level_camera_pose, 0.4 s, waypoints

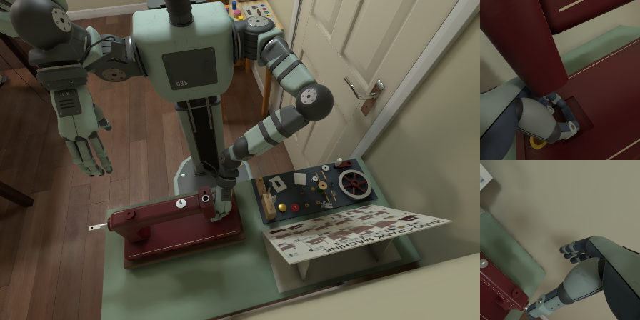R -248 371 262, 0 100 0, 24 0 -97, 81, tips 13 -10 103, 18 89 104, 3 90 105, -11 90 102. L -95 783 282, -45 88 -14, -24 3 97, 16, tips 13 -20 104, 13 -59 105, 6 -37 62, -8 -33 55. Base. Camera 849, 0 85 53, 100 0 0
R438593315500600500524500403081t500500500i500500500m500500500r500500500 L476696321455588486476503597016t500500500i500500500m500500500r500500500 B500500500

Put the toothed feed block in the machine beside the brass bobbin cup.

L476696321455588486476503597007t500492499i501508499r500500499
